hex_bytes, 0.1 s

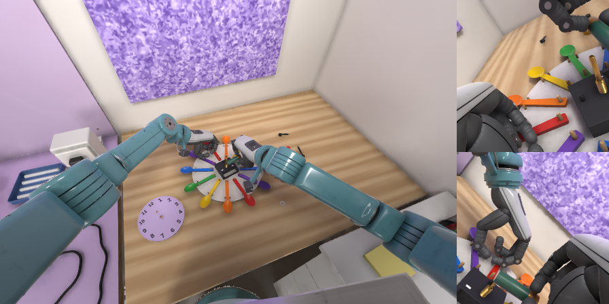R 34 507 390, -16 94 30, -46 -34 82, 2, tips 18 35 106, 18 59 107, 6 45 63. L -67 574 452, 19 98 -10, -70 7 -71, 0, tips 18 -37 106, 18 -57 108, 6 -44 75. Base. Head -9 51. Camera 580, 0 78 63, 100 0 0

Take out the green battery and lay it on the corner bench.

6C17DD7FE8338027F8FFF8008008008008008008008008008117FE7B5800800800F00800800800800800800800800800800800800800800
